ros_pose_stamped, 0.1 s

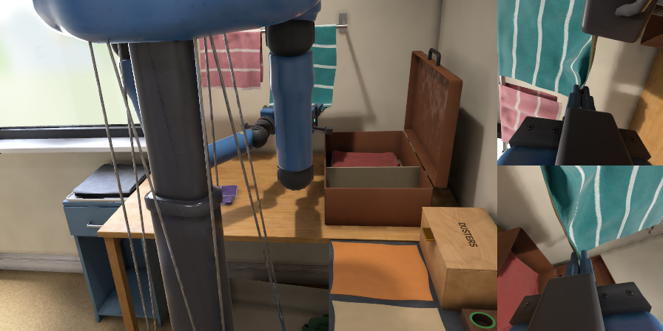R 643 -148 1084, 98 -14 16, -17 -4 98, 6. L 611 0 1084, 99 -3 17, 17 3 -99, 6. Base. Camera -895 -507 1516, 85 37 -38, 37 -93 -8
right_pose: {position: {x: 0.6434, y: -0.1478, z: 1.0842}, orientation: {x: 0.502, y: 0.408, z: 0.516, w: 0.562}}
right_gripper: {position: 0.0063}
left_pose: {position: {x: 0.6108, y: 0.0005, z: 1.0836}, orientation: {x: -0.441, y: 0.472, z: -0.538, w: 0.542}}
left_gripper: {position: 0.0064}
base: {forward: 0.0000, left: 0.0000, turn_left: 0.000}

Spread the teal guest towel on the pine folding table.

right_pose: {position: {x: 0.6296, y: -0.1481, z: 1.0732}, orientation: {x: 0.526, y: 0.439, z: 0.480, w: 0.547}}
right_gripper: {position: 0.0060}
left_pose: {position: {x: 0.5976, y: -0.0004, z: 1.0731}, orientation: {x: -0.473, y: 0.496, z: -0.519, w: 0.510}}
left_gripper: {position: 0.0051}
base: {forward: 0.0000, left: -0.0002, turn_left: 0.000}
